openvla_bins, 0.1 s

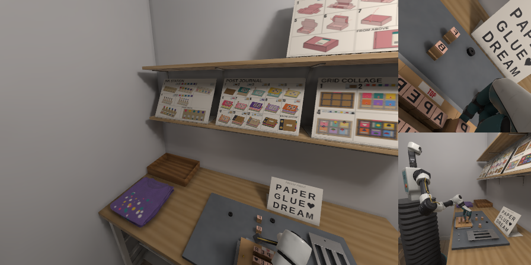R 344 512 538, 15 97 20, 42 -24 87, 7, tips 15 31 124, 16 61 125, 7 45 63, -10 43 56, -22 42 51. Base. Camera 757, 0 -93 -37

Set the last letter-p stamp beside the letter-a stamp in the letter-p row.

127 129 129 128 128 128 0 128 128 128 128 128 128 128 128 128 128 128 128 128 128 128 128 128 128
